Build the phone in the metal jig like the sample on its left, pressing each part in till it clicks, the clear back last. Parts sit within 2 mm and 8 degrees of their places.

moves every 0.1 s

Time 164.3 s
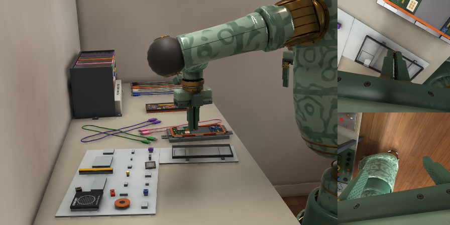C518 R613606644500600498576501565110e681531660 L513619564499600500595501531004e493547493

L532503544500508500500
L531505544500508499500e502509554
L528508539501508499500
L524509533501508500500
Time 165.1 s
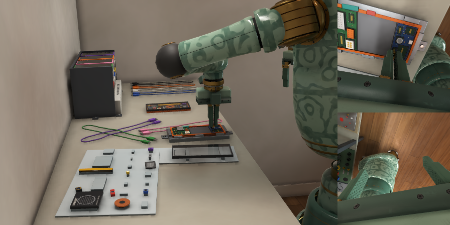C518 R613606644500600498576501565110e681531660 L530625587499600500599501511004e497556524

hold
hold
L500503499
L500507499
L500508500
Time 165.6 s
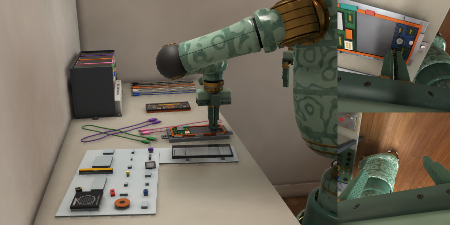C518 R613606644500600498576501565110e681531660 L530627587500600500599500510004e497557524

L500506500
L501504499
L501503499
L500504500
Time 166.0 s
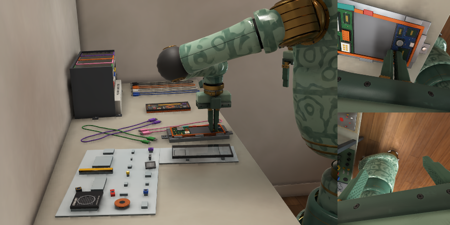C518 R613606644500600498576501565110e681531660 L530629587499600500599501510004e498558524

L500506500
L500508500
L500510500
hold
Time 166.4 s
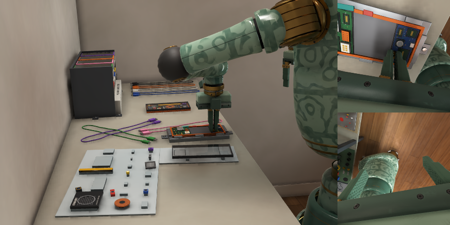C518 R613606644500600499576501565110e681531660 L530630587499600500599501511005e498558524

L500510499
hold
hold
L500505499
L500501499500500500510
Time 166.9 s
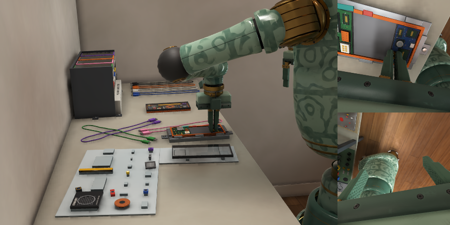C518 R613606644500600498576501565110e681532660 L530630587499600500599501510004e498558524

L500501499500500500506
hold
hold
L500499500
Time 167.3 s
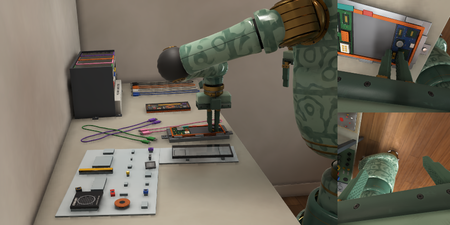C518 R613606644500600498576501565110e681531660 L530630587499600500599501510010e498558524

L500494500
L499488499
L494486493500496500500
L487488487500492500523
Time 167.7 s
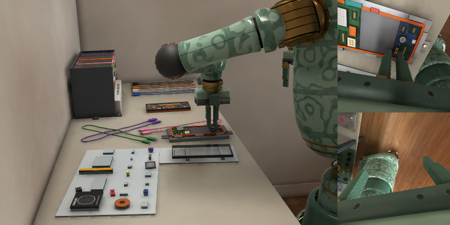C518 R613606644500600498576501565110e681531660 L528626586499600500599501513010e496556522

L480489483500488500500
L477490479500484500500
L476490477500482500500
L475491477500482500500
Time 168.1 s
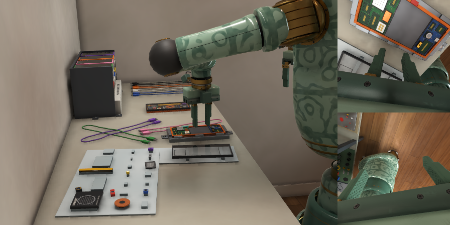C518 R613606644500600498576501565110e681531660 L517621576499600501593501538033e493551511

L475493478499482500500
L475495478499482500500
L475496477500482500500
L474496476500482500500
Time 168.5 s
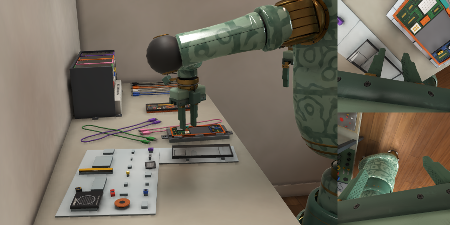C518 R613606644500600498576501565110e681531660 L506619566499600500578500562033e492547498

L475497477500482500500
L475498477500482500500
L475500477500483500500
L474501477500483500500
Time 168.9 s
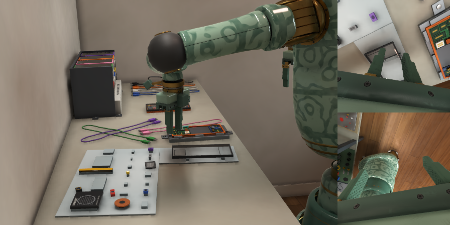C518 R613606644500600498576501565110e681531660 L496618557500600500561500579033e494544487

L474502477500482500500
L475503478500482500500
L475505478500482500500
L476508478500482500500
